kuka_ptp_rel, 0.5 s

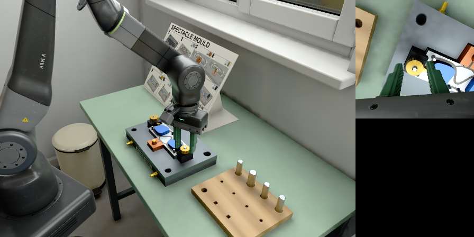R joints 31 33 99 0 48 144, 392 -277 74, 0 0 -100, -9 100 0, 36. Torso joints 355. Camera -166 -630 611, 69 47 -56, 56 -83 0

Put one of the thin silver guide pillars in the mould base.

PTP_REL {A1 4.72, A2 1.09, A3 -10.84, A4 0.09, A5 9.80, A6 -27.13}
GRIP(30.3)
